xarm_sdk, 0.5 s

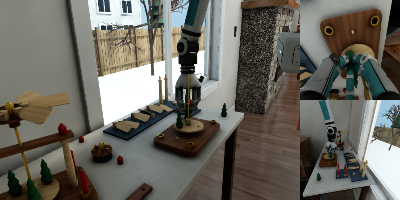R 463 -36 103, -5 13 -99, -29 95 14, 10, tips 0 -12 147, 11 -3 146, 8 11 147, -8 12 147, -13 -4 146. Base. Camera 205 764 423, 46 -83 -31, -88 -46 -5
arm.set_servo_cartesian([462.8, -35.6, 103.5, 172.0, -0.5, -163.2])
arm.set_gripper_position(55)
arm.move_thumb(0.0, -11.6, 146.7)
arm.move_index(11.2, -3.3, 145.8)
arm.move_middle(7.7, 10.9, 147.5)
arm.move_ring(-8.2, 11.7, 146.5)
arm.move_little(-12.9, -3.9, 146.4)
base.move(0.0, 0.0, 0.0)

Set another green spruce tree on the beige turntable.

arm.set_servo_cartesian([462.8, -35.5, 103.5, 172.0, -0.5, -163.2])
arm.set_gripper_position(90)
arm.move_thumb(0.0, -16.1, 145.6)
arm.move_index(15.5, -4.8, 145.0)
arm.move_middle(10.7, 13.9, 146.2)
arm.move_ring(-11.0, 15.0, 146.1)
arm.move_little(-17.2, -5.6, 145.8)
